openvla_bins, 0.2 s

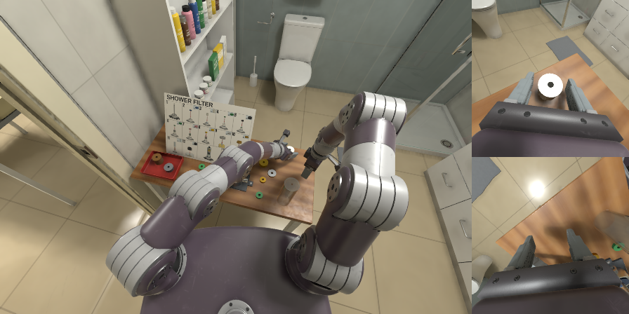R 319 56 834, 0 56 83, -64 64 -42, 64. L 272 -35 962, 65 -4 76, 57 68 -46, 64. Base. Head 0 56. Camera 815, 0 -56 -83

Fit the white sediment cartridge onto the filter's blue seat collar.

128 128 128 128 128 128 173 128 128 128 128 128 128 64 128 128 128 128 128
